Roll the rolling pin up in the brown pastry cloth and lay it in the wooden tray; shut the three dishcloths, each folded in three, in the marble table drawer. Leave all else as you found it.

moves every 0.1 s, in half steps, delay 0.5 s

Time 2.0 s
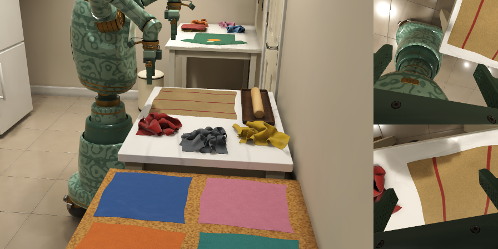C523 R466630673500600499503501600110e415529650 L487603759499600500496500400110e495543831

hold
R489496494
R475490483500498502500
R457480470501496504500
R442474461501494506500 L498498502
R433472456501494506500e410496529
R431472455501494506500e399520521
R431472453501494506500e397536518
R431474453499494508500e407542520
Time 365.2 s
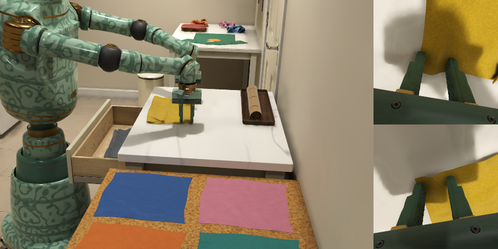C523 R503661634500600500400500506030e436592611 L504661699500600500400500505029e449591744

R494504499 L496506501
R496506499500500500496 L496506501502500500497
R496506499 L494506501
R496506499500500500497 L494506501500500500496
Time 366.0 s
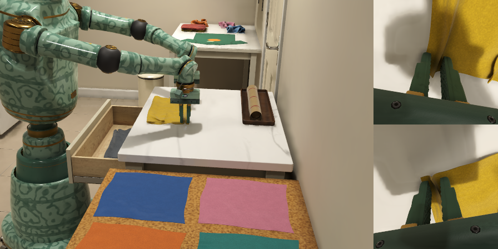C523 R501661634501600500400501506014e435592608 L503661699500600500400500505015e449591746

R494504501
L496506501500500502500
R496506499 L494506501
R494506499 L494506501
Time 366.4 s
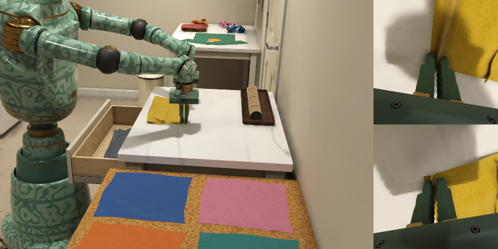C523 R500661634501600500400501506006e435592606 L502661699501600500400501505006e449591747

hold
hold
R498504500
hold
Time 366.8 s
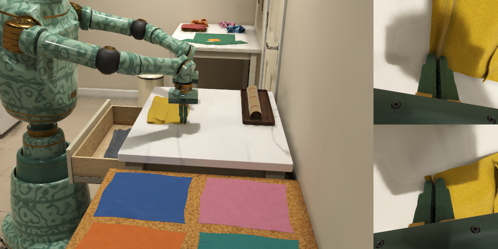C523 R500661634501600500400501506003e435592604 L501661699500600500400500505002e449591747

hold
R500496500500500498500 L498498502501500496500
R498488500501500494500 L498488502501500492500
R496476499500500490500 L496476499500500490500
R494468499500500488500 L494468499500500486500
R490468498500500486500 L492466501501502484500
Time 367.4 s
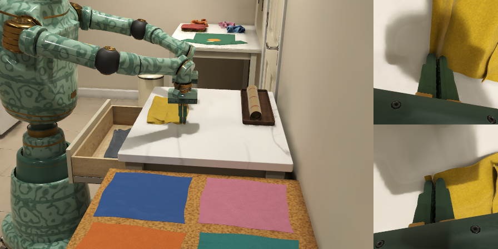C523 R499661634501600500400501506003e435592603 L501661699500600500400500505002e449591748

R488468498499500482500 L488466500499502482500
R484470499499500482500 L484470499500500480500
R482472501499500482500 L480472499500500480500
R480478500500500480500 L478478498499500482500
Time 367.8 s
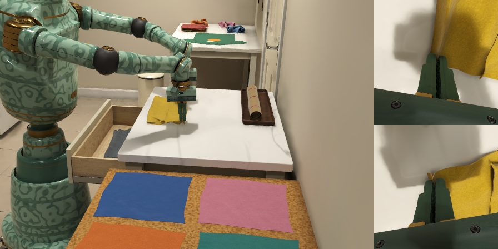C523 R499658634507600500400507506003e434591599 L500658699506600500400506505002e448590751

R477484502500500480500 L478482500498500479500
R475486502498500479500 L476486500498500479500
R473488501498500479500 L474488499500500480500
R474490499500500480500 L471490501500500478500
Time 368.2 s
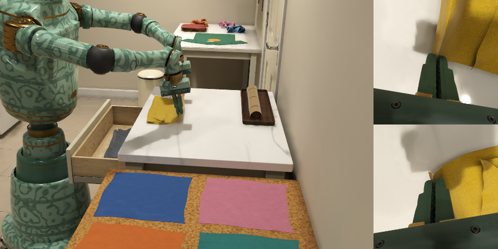C523 R496651634520598499402520506003e432587588 L498651699521598500402521506002e447586759

R474494499500500480500 L471492501500500478500
R473498501500500480500 L473498501500500480500
R473500501500500478500 L474502499500500480500
R476504500498500477500 L473504501500500478500
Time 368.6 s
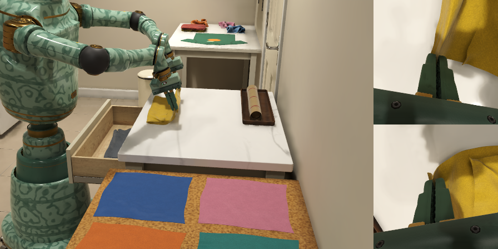C523 R491647634536593498407536505003e429586580 L492647699536593498407536505002e445584766

R476506500498500479500 L475506502500500478500
R476508500500500480500 L476510500500500480500
R478510500500500480500e488518490 L476512500500500480500
R480514500500500480500e491520494 L478512500500500480500
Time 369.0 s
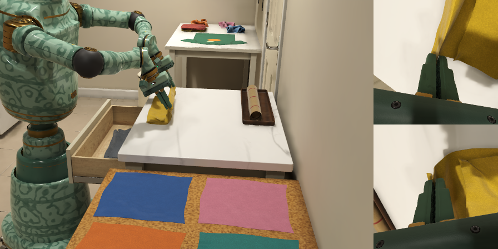C523 R486646635550586498414551505003e425587573 L486646699551586497414551505002e442585770

R481516503499500482500 L480516500499500482500
R484520501498500486500 L484520499498500486500
R486520500498500487500 L486522500500500488500
R488518500500500490500 L488518500500500490500
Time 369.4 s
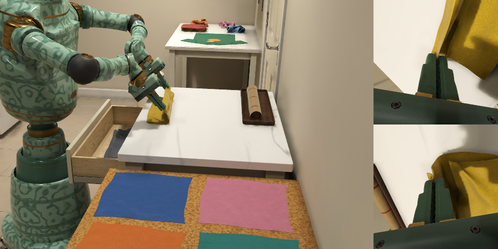C523 R480648635564577497423564504003e422591570 L481648699564577497424564504002e441589772

R492512501501500492500 L492512501499500492500e498508498
R496506499 L496506501
R498502500
hold
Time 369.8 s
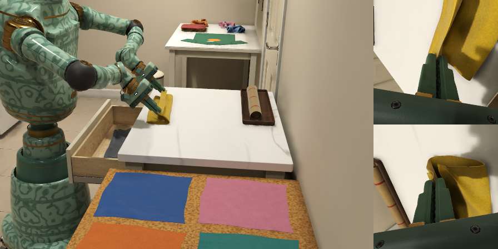C523 R477652635573568496432573504003e420596569 L477652699573568496432574504002e439595772

hold
hold
R500496502498500500510 L498496500500502502510
R498492502498500502521 L496492499499502504521
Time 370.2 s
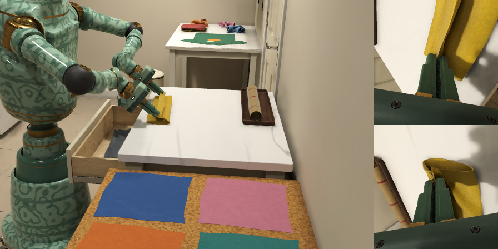C523 R475654635576565496435576504003e418599569 L475654699577564496436577503002e438598771

R494492501499500508500 L494492499501500508500
R490492500500500514507 L490492500502500513507
R487492502501500516500 L488492500502500514500
R486492502501500516500 L487494502499500516500
R486494502501500516500 L486496502501500516500
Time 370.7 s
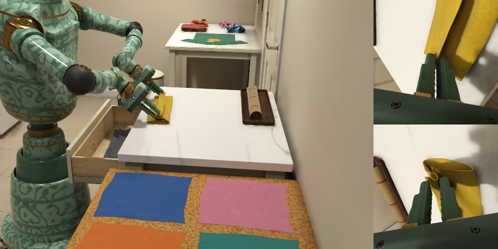C523 R475654635576565496435576503024e418599569 L475654699576565496435576504019e438598771

R486496502499500516504 L486494502501500516504
R488496500499500516500 L488494500501500516500
R488494500501500516500 L489494502501498516500
R490494500501500516500 L490496500501498516500
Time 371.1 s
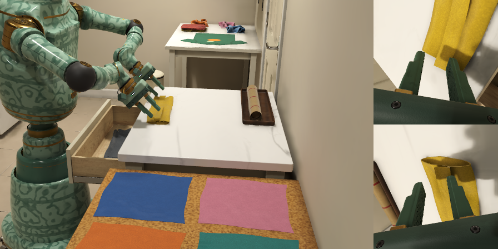C523 R473652635569572496428569504031e419596569 L473652699569572496428569505030e439595772

R491498503501500516500 L492496501501500516500
R495498503501500516500 L494496499499500516500
R497496504501500516500 L496496499499500516500
R495496505501500516500 L496498497501500516500
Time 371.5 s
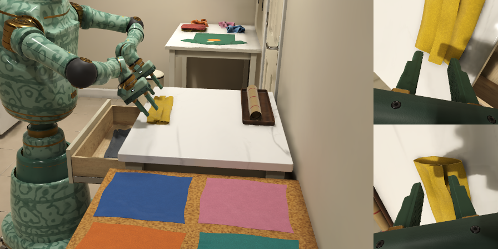C523 R470651635559580496420559504035e420593569 L470651700560580497420560505034e439592773

R495496505499500516500 L495498495501500516500
R497496506499500516500 L495496493501500516500
R497498508501500516500 L495496493501500516500
R496498510502500514500 L495498491501500516500
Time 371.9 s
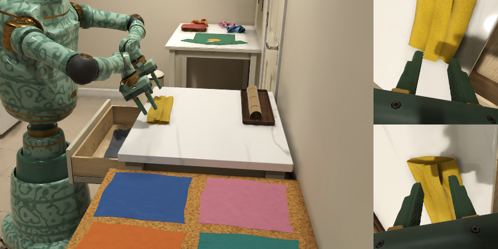C523 R469650636549587497413549504035e421590569 L469650700549587497413549505034e440589773

R497496508502500513500 L497498491500500514500
R499498506500500510500 L497498493500500510500
R499498506501500508500 L496498497501500506500
L498498500499500504500
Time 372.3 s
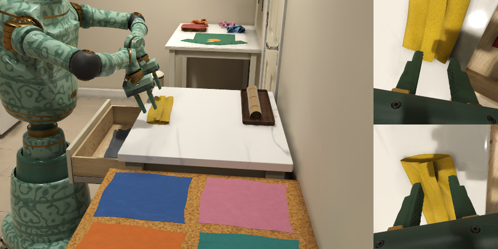C523 R468650637537593497407537504035e423588571 L468650699538593498408538505034e441587771

hold
R498500500 L498500500
hold
hold
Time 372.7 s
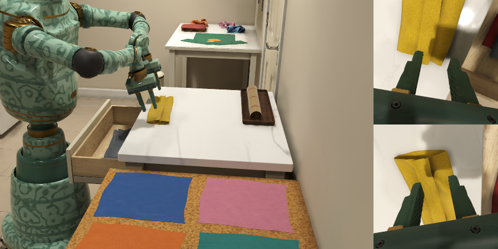C523 R468650639529596498404529505035e425586573 L467650697529596499404529506034e443585769

hold
R510500502499500506500 L511500496501500504500
R522500502500500510503 L522500492500500510503
R532500504500500514500 L535500488501500516500
R537500507501500518500 L541500485501500518500
R539500509500502520500 L542498483501500518500
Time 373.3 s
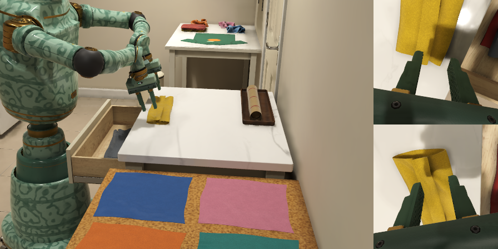C523 R468650639528596499404528505035e425586574 L467650697527596498404528505034e443585769

R537502509500500520500 L539500485501500518500
R535506508501500516500 L537506486499500516500
R529512507502500513500 L532514489500500514500
R521514506500500510500 L523514494500500510500
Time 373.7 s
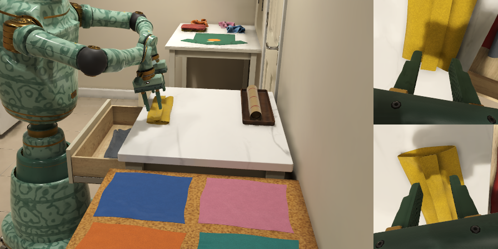C523 R473650640519598498402519505038e427586577 L473650695518598500402518506037e444585766

R514512502501500506500 L515512497501500506500
R508506501500500502500 L509506497
hold
hold
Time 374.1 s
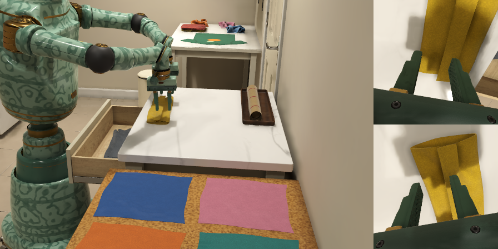C523 R481651641504600499400504505038e432586587 L482651691505600500400505506037e448585757

hold
R498504500 L498502500
R498508500 L498508502
R498512500 L496514501
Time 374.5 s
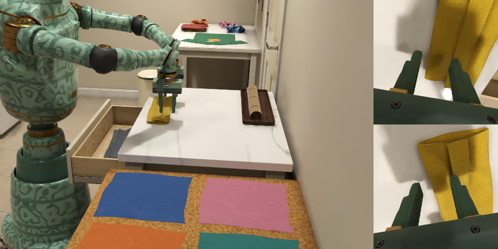C523 R484654642499600500400499505038e433588592 L485654690500600500400500506037e449587752

R498516500 L496516501500498502500
R498516500 L496516499
R498514500502500498500 L498514500
R498510500 L498510502
R498506500 L496506501
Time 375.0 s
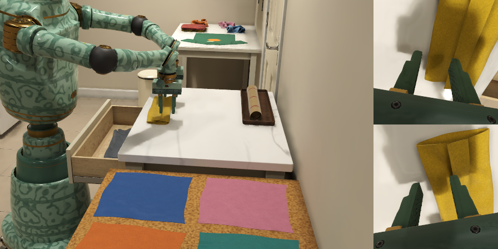C523 R484655642500600499400500505038e433589592 L485654691501600500400500506037e448588752

hold
hold
hold
R498500500 L500500500
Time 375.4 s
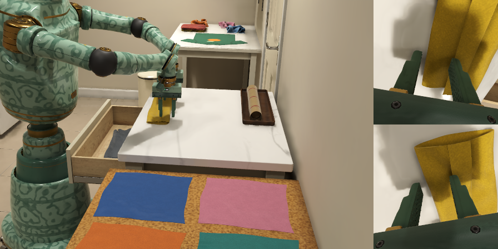C523 R484658642500600500400500505038e433591592 L485658691500600500400500505037e448590752

R498504502 L500504500
R500506500 L498506500
R500504500 L498504500
R500504500 L500504500
R498504500 L500504500
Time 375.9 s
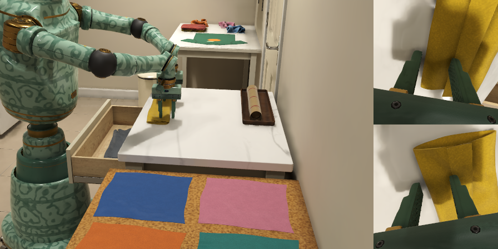C523 R484659642500600500400500505038e433592592 L484659691500600500400500505037e448590752

R498504500 L500504500
R500504500
hold
hold
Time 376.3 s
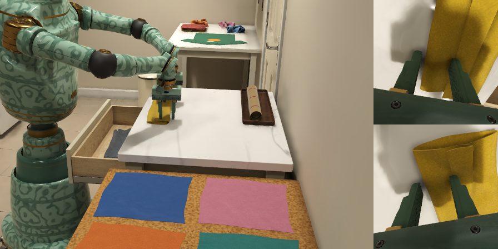C523 R484660642500600500400500505038e433592592 L484660691500600500400500505037e448591752

R498504500500500500495 L498502500500500498495
L496504499
R496504501500500500495 L496504501500500500495
R494504501 L496504501
R494504499500500498496 L496504501500500500496
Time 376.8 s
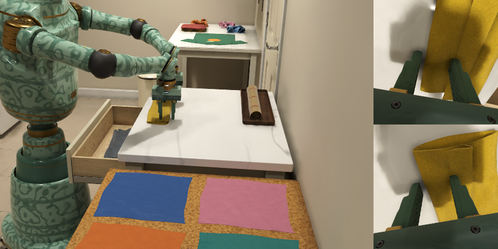C523 R484661642500600500400500505038e433592593 L484661691499600500400499505037e448591752

R494506499 L494506501
R496506499498500500496 L494506501500500498496
R494504499 L494504501
R496506499500500500496 L496506501500500500496
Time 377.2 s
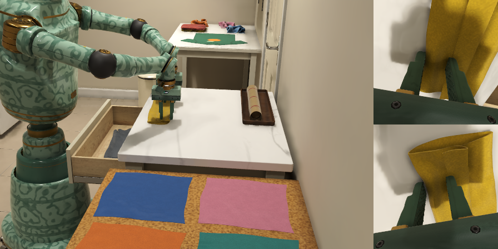C523 R483661642500600500400500505029e432592592 L484661691500600500400500505028e448591752

R494506499 L494506501
R494504499500500500496 L494504501500500500496
R494506501
R496506501500500500497 L496506501500500500496
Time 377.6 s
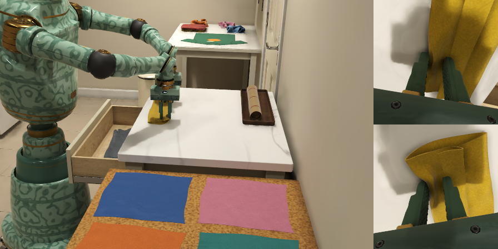C523 R482661642500600500400500505021e432592592 L483661691500600500400500505020e448592753

R494504499 L493506503
R494506499500500500497 L493506503502500500497
R494506499
R494506499 L494506501
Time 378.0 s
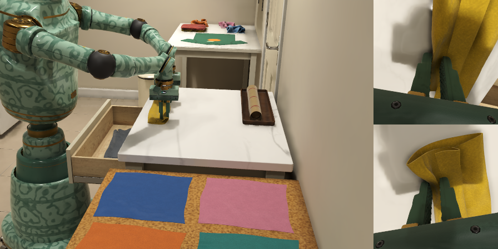C523 R481661642500600500400500505013e432592591 L482661691500600500400500505013e447591753

R492506499 L493506503
L495506503
R496504499
hold
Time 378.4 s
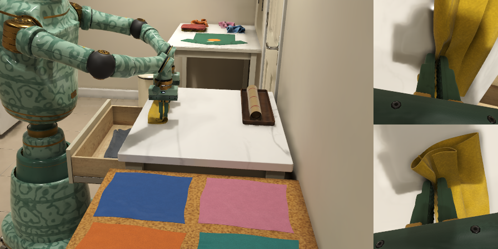C523 R481661642501600501400501505007e432592590 L481661691500600500400500505005e447591754

hold
hold
R498498500 L497498504
R498490500 L497490504
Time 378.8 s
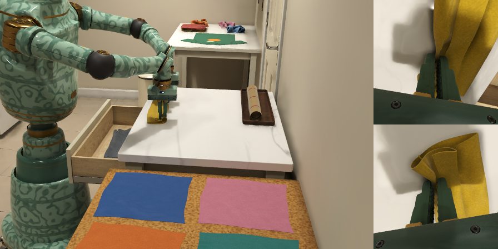C523 R480660642501600501400501505007e432592589 L480661691500600500400500505005e447591754

R496480499498500500500 L498480502
R494474499498500500495 L496472501
R494472501 L494470501
R494472501 L492472501
R489472502500500502500 L489474502500500502500
R486474502 L489474502
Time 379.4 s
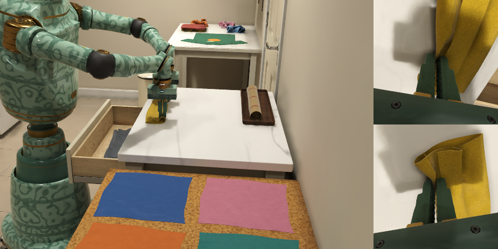C523 R479659642500600500400500505005e432592589 L480659691500600500400500505005e447591755

R486476500 L486476502
R484480499 L486480502
R487484502 L487484502
R489490502 L492488501
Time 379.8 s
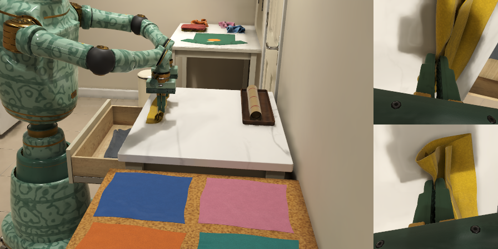C523 R478653642500600500400500505003e432588588 L479653691500600500400500505005e448587756

R494494501 L494494501
hold
hold
L500500500
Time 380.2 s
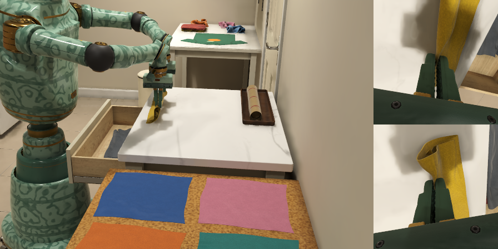C523 R475648642500600500400500505003e432585586 L476648692499600500400499505005e448584758

hold
hold
hold
R504504501499500504500 L502502500499500504500
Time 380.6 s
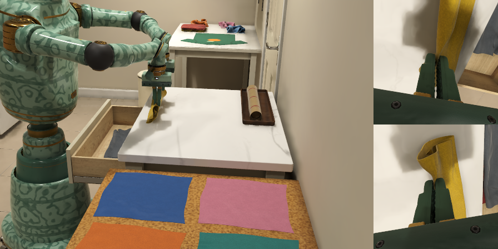C523 R474647643500600500400500505003e432584585 L475647692499600500400499505005e447583758

R508506499501500508500 L506506499501500508500
R514510498502500514500 L513512498500500512500
R516514499501500516500 L513514496501500516500
R516516499501500518500 L513514498501500518500
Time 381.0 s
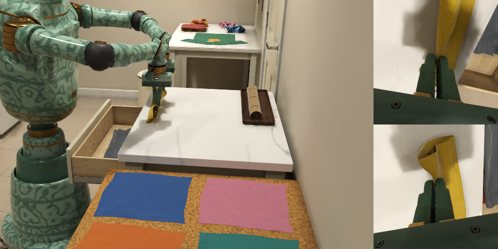C523 R474647643500600500400500505003e432584585 L475647692499600500400499505005e448583758

R516516499501500518500 L513516498501500518500
R516518499501500518500 L511518498501500518500
R516518499501500516500 L510518500501500518500
R514516498499500516500 L510518500501500516500
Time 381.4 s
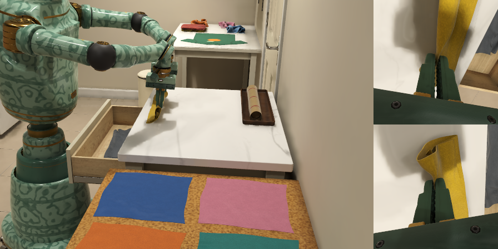C523 R477649642491600500401491505003e433585589 L477649691492600500400492505005e448584756

R510516500500500514500 L506516499500500514500
R506514501500500510500 L504512499500500510500
R504508499501500506500 L502508500501500506500
R502502498499500504500
